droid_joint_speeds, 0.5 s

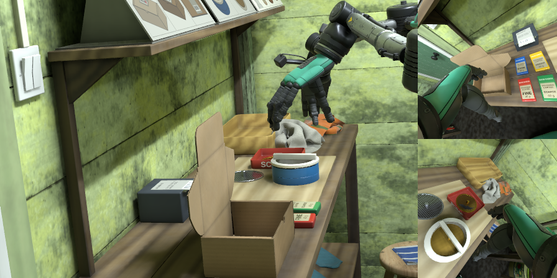R joints 78 99 -76 133 59 -109 126, 324 -462 168, 0 -2 -100, -9 -100 2, 96, tips 16 -12 123, 21 106 124, 4 106 126, -13 107 121, -28 105 102. L joints 98 20 -80 111 57 -98 85, 460 -45 248, 0 0 -100, -100 0 0, 96, tips 15 12 123, 21 -106 124, 4 -106 125, -13 -107 122, -28 -104 102. Torso joints 242. Camera 814 1314 532, -11 -97 -21, -99 14 -8

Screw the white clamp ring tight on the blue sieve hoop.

[0.02, 0.37, 0.04, 0.22, -0.01, 0.24, -0.37, 0.00, 0.000, 0.000, 0.000, 0.000, 0.000, 0.000, 0.000, 0.000, 0.000, 0.000, 0.000, 0.000, 0.000, 0.000, 0.000, 0.00, 0.00, 0.00, 0.00, 0.00, 0.00, 0.00, 0.00, 0.000, 0.000, 0.000, 0.000, 0.000, 0.000, 0.000, 0.000, 0.000, 0.000, 0.000, 0.000, 0.000, 0.000, 0.000, 0.001]
